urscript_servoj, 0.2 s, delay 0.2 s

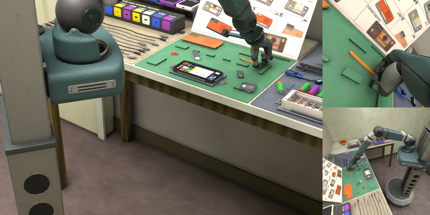R joints -20 66 77 -2 -8, 704 247 -3, 8 -6 -100, 89 45 4, 0, tips 17 35 106, 19 55 108, 7 43 71. Torso joints 694. Base. Camera -100 -1131 767, 26 82 -51, 95 -30 0
servoj([-0.3519, 1.1461, 1.3471, -0.0419, -0.1408])
rq_move(255)
set_thumb([0.017, 0.035, 0.106])
set_index([0.019, 0.055, 0.108])
set_middle([0.007, 0.043, 0.071])
set_torso([0.694])
set_base([0.000, 0.000, 0.0000])

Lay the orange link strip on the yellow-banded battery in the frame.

servoj([-0.3507, 1.1397, 1.3524, -0.0409, -0.1420])
set_thumb([0.017, 0.036, 0.106])
set_index([0.019, 0.054, 0.108])
set_base([0.000, 0.000, -0.0001])
